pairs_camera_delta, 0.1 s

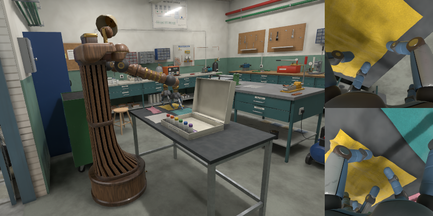R 162 -11 2247, 5 97 25, -92 15 -37, 46, tips 0 -34 178, 143 0 161, 0 31 178, -145 0 158. L 52 -51 2415, 6 97 26, -94 14 -31, 62, tips 0 37 179, 146 0 157, 0 -45 179, -146 0 158. Base. Camera 590, -5 -97 -26

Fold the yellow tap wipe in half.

R: position x=+0 y=+2 z=+0 rotation rx=-0.1 ry=+0.0 rz=+0.1 grip=-5 thumb thumb_x=+0 thumb_y=+5 thumb_z=+0 index index_x=+3 index_y=+0 index_z=-3 middle middle_x=+0 middle_y=-2 middle_z=+2 ring ring_x=-1 ring_y=+0 ring_z=-1 | L: position x=+0 y=+0 z=+0 rotation rx=-0.1 ry=+0.0 rz=+0.1 grip=-5 thumb thumb_x=+0 thumb_y=-6 thumb_z=+0 index index_x=+0 index_y=+0 index_z=+0 middle middle_x=+0 middle_y=+0 middle_z=+0 ring ring_x=+0 ring_y=+0 ring_z=+0 | base forward=+0 left=+0 turn_left=+0.0
